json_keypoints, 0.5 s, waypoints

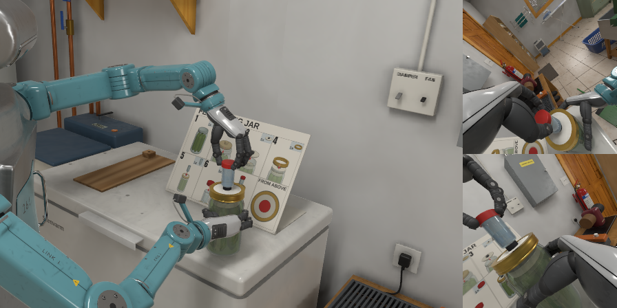R 586 98 105, 25 95 -20, 97 -25 0, 87, tips 15 -7 125, 22 95 126, 5 96 127. L 582 100 245, 0 0 -100, -77 64 0, 28, tips 15 -25 124, 22 -66 125, 4 -70 125. Base. Camera 318 -948 667, 23 91 -35, 97 -23 7
{"right": {"points": [556.1, -16.1, 128.7, 534.4, 111.3, 105.0, 637.8, 84.1, 104.9], "thumb": [15.5, -6.5, 124.7], "index": [21.5, 94.8, 125.8], "middle": [4.6, 96.0, 126.8]}, "left": {"points": [581.9, 99.9, 365.2, 563.5, 115.0, 245.2, 600.1, 84.6, 245.2], "thumb": [15.2, -25.3, 124.0], "index": [21.9, -66.3, 124.8], "middle": [4.0, -69.6, 125.0]}, "base": [0.0, 0.0, 0.000]}

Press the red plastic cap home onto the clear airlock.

{"right": {"points": [551.6, -30.9, 132.1, 526.8, 97.3, 108.4, 636.4, 68.3, 108.3], "thumb": [15.2, -9.8, 123.1], "index": [21.6, 98.7, 125.4], "middle": [4.6, 100.1, 126.8]}, "left": {"points": [580.7, 100.7, 378.7, 559.6, 118.2, 258.7, 601.5, 83.4, 258.6], "thumb": [15.2, -21.4, 124.4], "index": [22.1, -70.3, 125.3], "middle": [3.4, -72.4, 125.2]}}
